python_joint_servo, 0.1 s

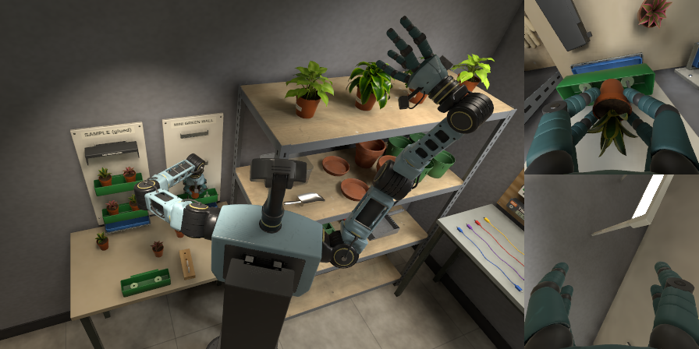R joints 157 19 -9 47 71 -91 -22, 168 -193 1157, 53 78 32, -65 13 75, 112, tips 19 -66 131, 19 66 131, -19 66 131, -19 -66 131. L joints 58 61 -69 85 -115 71 136, 548 396 205, 23 9 -97, -35 94 1, 29, tips 19 23 130, 19 -23 130, -19 -25 131, -19 27 131. Torso joints 840. Base. Camera -650 2 1421, 75 5 -66, 16 -98 11
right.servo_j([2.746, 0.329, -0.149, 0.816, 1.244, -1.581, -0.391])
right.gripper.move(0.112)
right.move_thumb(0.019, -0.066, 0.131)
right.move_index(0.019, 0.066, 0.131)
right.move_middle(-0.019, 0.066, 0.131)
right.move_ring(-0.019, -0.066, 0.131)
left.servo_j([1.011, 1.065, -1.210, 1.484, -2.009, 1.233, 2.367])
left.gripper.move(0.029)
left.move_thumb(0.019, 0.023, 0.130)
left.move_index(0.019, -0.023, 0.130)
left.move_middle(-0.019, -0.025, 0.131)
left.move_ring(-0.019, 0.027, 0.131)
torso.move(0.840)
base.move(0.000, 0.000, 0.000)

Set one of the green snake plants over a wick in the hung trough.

right.servo_j([2.748, 0.329, -0.148, 0.816, 1.244, -1.581, -0.391])
left.servo_j([1.068, 0.916, -1.204, 1.359, -2.073, 1.316, 2.540])
left.gripper.move(0.014)
left.move_thumb(0.019, 0.014, 0.128)
left.move_index(0.019, -0.008, 0.126)
left.move_middle(-0.019, -0.009, 0.126)
left.move_ring(-0.019, 0.009, 0.126)
